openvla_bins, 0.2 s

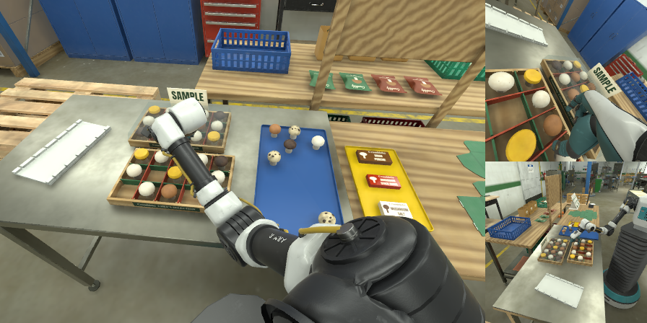R -198 -41 777, -1 69 73, -48 -64 60, 42, tips 15 8 124, 15 86 125, 7 44 71, -10 42 61, -22 41 56. Base. Head -43 46. Camera 1471, 2 -68 -73

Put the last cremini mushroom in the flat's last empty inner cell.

158 112 132 128 141 142 110 128 128 128 128 128 128 128 128 128 128 128 129 128 128 129 128 128 128 128 128
